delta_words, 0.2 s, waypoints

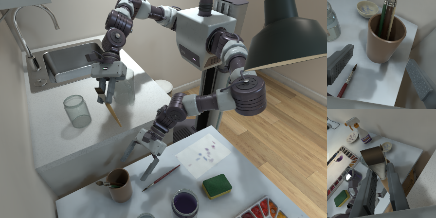R -195 411 484, -8 56 -83, -96 17 20, 19. L -116 647 396, -56 57 -60, -73 0 68, 104. Camera 1522, -1 67 74, 100 1 0

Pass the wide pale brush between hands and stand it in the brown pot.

R right 0 close 19 L left 6 down 3 near 6
